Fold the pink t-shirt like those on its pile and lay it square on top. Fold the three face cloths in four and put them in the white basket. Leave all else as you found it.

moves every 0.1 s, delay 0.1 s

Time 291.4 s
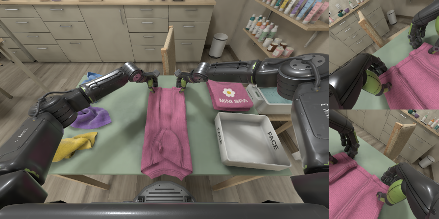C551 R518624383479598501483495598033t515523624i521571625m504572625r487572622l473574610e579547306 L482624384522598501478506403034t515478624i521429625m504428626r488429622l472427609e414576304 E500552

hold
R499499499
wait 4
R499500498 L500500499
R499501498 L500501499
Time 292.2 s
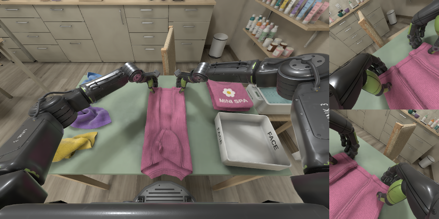C551 R518624384479598501483495598033t515523624i521571625m504572625r487572622l473574610e579547306 L482624384522598501478506403034t515478624i521429625m504428626r488429622l472427609e414576304 E500552

R499502499 L501502499
R499502499 L501502499
R499503499t501499500 L501503499
hold
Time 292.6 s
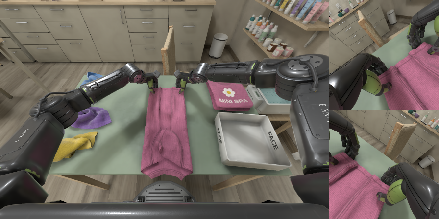C551 R517625384479598501483495598033t514523624i521571625m504572625r487572622l473574610e578547306 L482625384522598501478506403034t515478624i521429625m504428626r488429622l472427609e414576304 E500552

Rt501499501
R499503499 L500503499
Rt501499501
hold
hold
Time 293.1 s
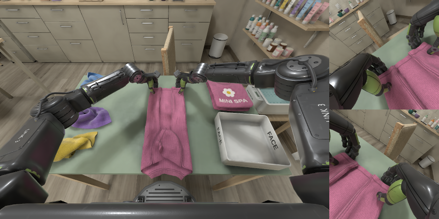C551 R517625384479598501483495598033t514523624i521571625m504572625r487572622l473574610e578548307 L483625385522598501478506403034t515477624i521429625m504428626r488429622l472427609e415576304 E500552

R500503498t501503500i500499500m500499500r500494500l500494500 Lt500496500i500502500m500502500r500505500l500505500
Rt501508498i500496499m500498499 L500503498t501489498i500505499m500504499
R501503497t501504499i500498500m500499500 L500503497t502479495i499511498m500506498r500505500
R501503497t501514497i500493499m501496499 L499503497t503470489i499516496m500509497r500503500l501503500
R501502497t502522493i500488497m501494498 L499502497t502474490i499515496m500509498r500503500l501503500
